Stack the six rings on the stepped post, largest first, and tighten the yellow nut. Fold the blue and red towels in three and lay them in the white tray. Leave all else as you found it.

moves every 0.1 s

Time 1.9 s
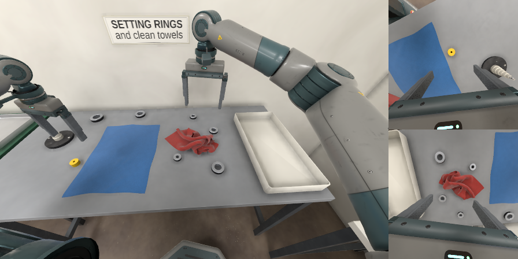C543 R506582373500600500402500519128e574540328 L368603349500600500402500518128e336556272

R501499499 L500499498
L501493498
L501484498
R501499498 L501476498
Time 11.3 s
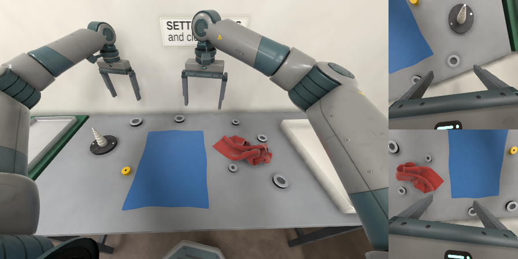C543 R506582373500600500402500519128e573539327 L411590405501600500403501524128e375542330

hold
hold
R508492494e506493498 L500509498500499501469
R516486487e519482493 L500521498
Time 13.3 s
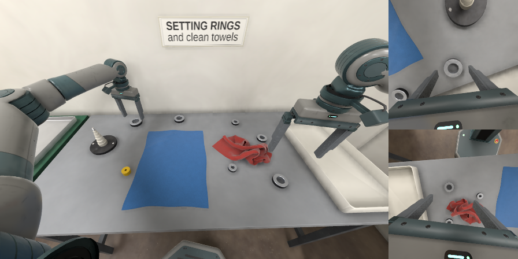C543 R578590318500600500402499519128e648536275 L410622405500600500403500523097e372556329

R521506482
hold
hold
hold
hold
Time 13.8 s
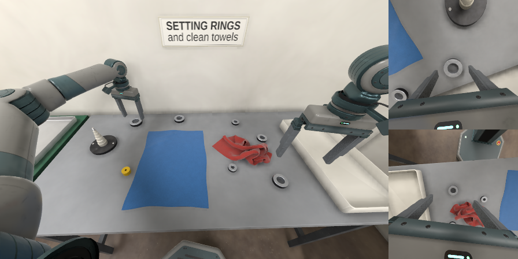C543 R582591314500600500402500519128e652538269 L411622405500600500403500523097e372556329

hold
hold
hold
R501499498 L500499500
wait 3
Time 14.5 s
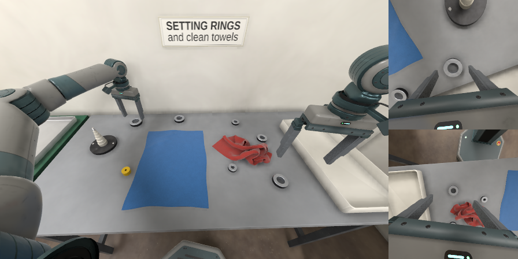C543 R582591314500600500402500519128e652538268 L410622406500600500403500523097e372556329

hold
L500508498
R500499499 L500517498
L500525498
L499525498
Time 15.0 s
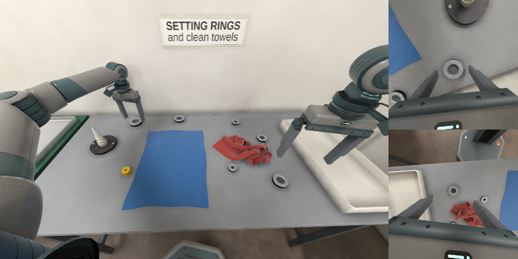C543 R582591314500600500402500519128e652538268 L411626405500600500403500523097e372558329

L500519499
L500510499
hold
hold
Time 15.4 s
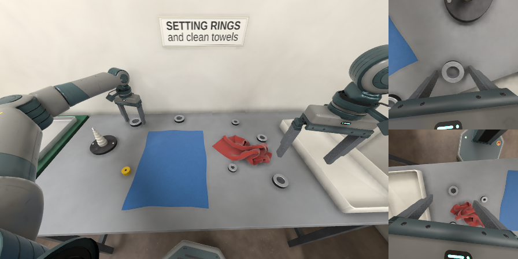C543 R582591314500600500402500519128e652538268 L410631405500600500403500523097e372560329

hold
L500499499500500500460
L500499499500501500460
L500499499500501500460
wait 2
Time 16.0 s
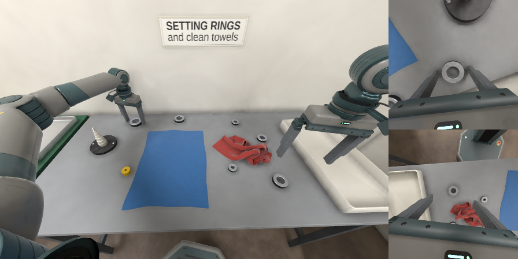C543 R582591314500600500402500519128e652538268 L410631405500600500403500523095e372561329

L500499499500500500460
L500499499500500500490
L500499499500500500490
L500499499500500500490
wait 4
L499489497
L497478494
L493462487
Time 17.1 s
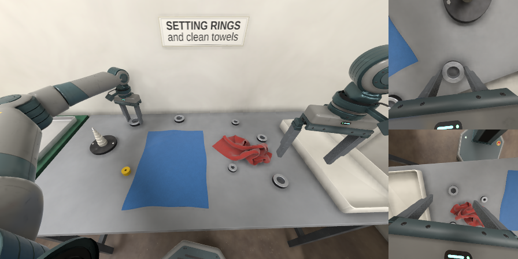C543 R582591314500600500402500519128e652538268 L410629405500600500403500524069e372560328

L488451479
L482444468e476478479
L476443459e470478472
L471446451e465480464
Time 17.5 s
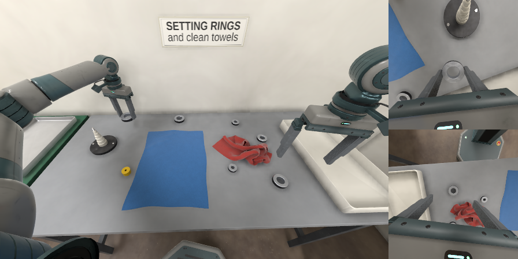C543 R582591314500600500402500519128e652538268 L405614397499600500403499524069e364554322

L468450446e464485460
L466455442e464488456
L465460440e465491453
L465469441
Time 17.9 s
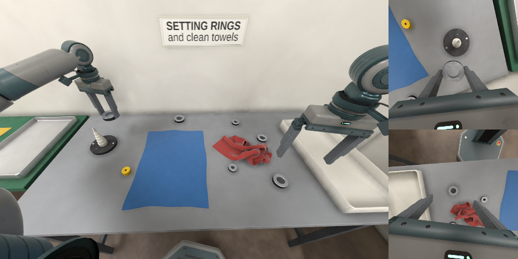C543 R582591314500600500402500519128e652538268 L395599380500600501403499524068e352549308

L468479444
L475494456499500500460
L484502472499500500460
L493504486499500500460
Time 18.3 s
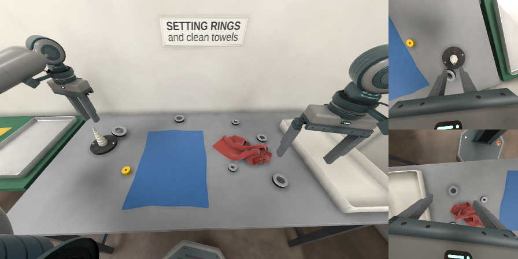C543 R582591314500600500402500519128e652538269 L386595366500600501403499524038e344550294

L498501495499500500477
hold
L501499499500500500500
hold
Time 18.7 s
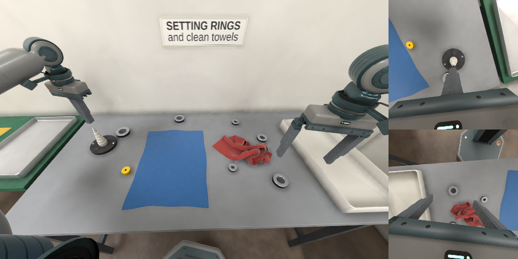C543 R582591314500600500402500519128e652538269 L385596364500600500403500524000e343550293

L501499499501500500540
L505496505500500500540
L512492514500500500540
L523495529500500500540
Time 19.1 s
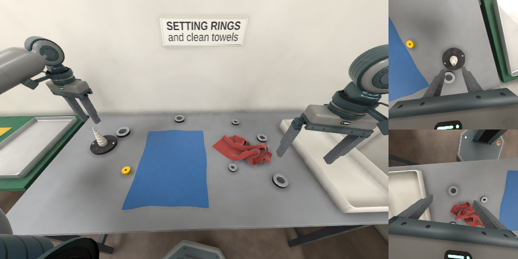C543 R582591314500600500402500519128e652538269 L386595366500600500403500524055e344549295

L534504542500500500540
L537522545500500500517
L534540541
L524548529
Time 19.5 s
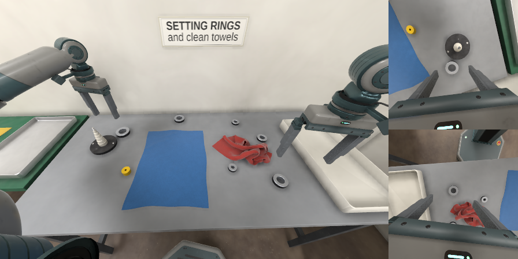C543 R582591314500600500402500519128e652538269 L395598378500600500403500524097e352550309

L514545517e512512516
L507532508
L503518502
hold
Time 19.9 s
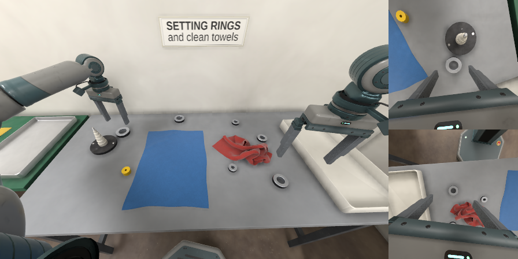C543 R582591314500600500402500519128e652538269 L400612384500600500403500523097e355553312

hold
hold
L500499499
L500501499
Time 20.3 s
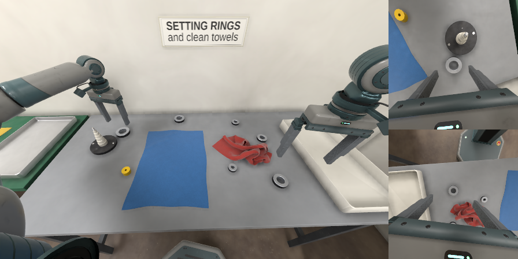C543 R582591314500600500402500519128e652538269 L400613384500600500403500523097e355554312

L500508499
L500517499
L500524499
L499528499
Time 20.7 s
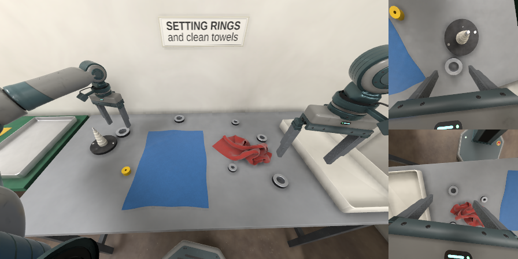C543 R582591314500600500402500519128e652538269 L400618384500600500403500523097e355555312

L499529499
L499529499
L500527499
L500523499
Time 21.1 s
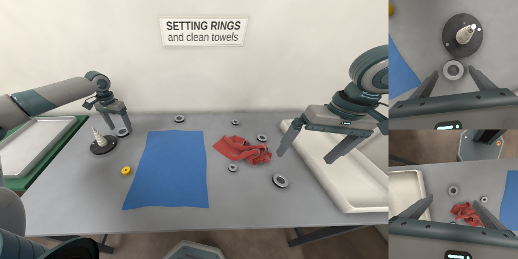C543 R582591314500600500402500519128e652538269 L400628384500600500403500523097e355559311

L500515499
hold
L500502499
hold
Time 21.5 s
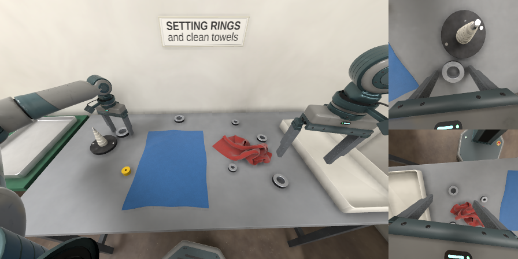C543 R582591314500600500402500519128e652538269 L400631384500600500403500523097e355560311

hold
L501499499500500500460
L501499499500500500460
L501499499500500500460
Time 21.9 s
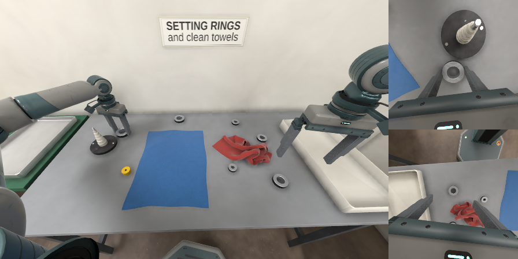C543 R582591314500600500402500519128e652538269 L400631384500600500403500523069e354560311

L500499499500500500490
L500499499500500500490
L500499499500500500490
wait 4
L500489499
L500477499
L500459498e500485501
L499445496e499481500
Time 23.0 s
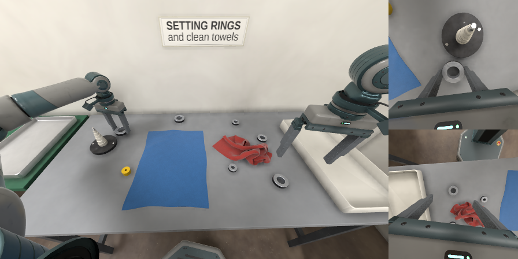C543 R582591314500600500402500519128e652538268 L400626383500600500403500523069e354558311

L495434491e498476497
L490429484
L482431474
L475439464
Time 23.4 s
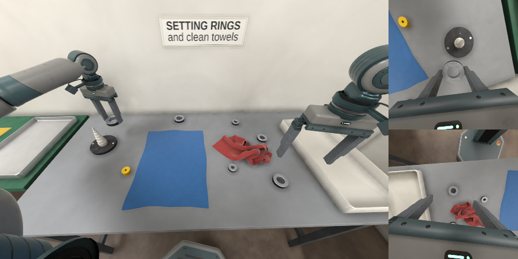C543 R582591314500600500402500519128e652538268 L397605380500600500403500523069e352551308

L470456457
L467475454
L472493460
L479504470
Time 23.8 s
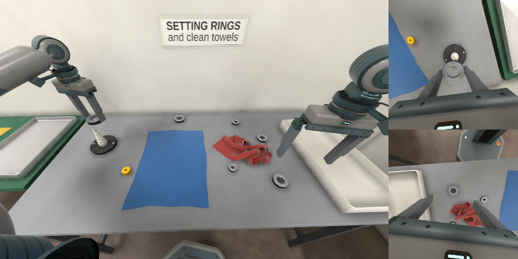C543 R582591314500600500402500519128e652538269 L387595367500600501403500523068e345550296

L488506482
hold
L499500496
hold
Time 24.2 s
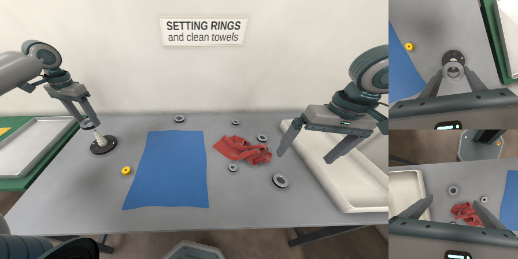C543 R582591314500600500402500519128e652538269 L384597363500600500403500524068e342551291

hold
hold
L500509499
L500521499
L500534499
